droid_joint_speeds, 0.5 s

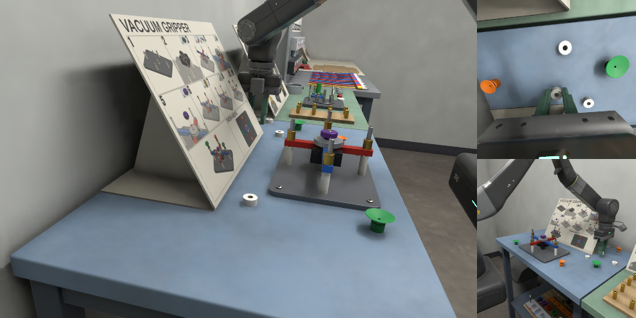R joints 10 56 67 0 57 76, 645 -165 29, 0 0 -100, -100 -7 0, 22. Torso joints 469. Camera 426 703 257, 27 -89 -36, -95 -31 5

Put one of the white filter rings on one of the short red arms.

[-0.08, -0.36, 0.18, -0.02, 0.17, -0.47, 0.87, 0.000]
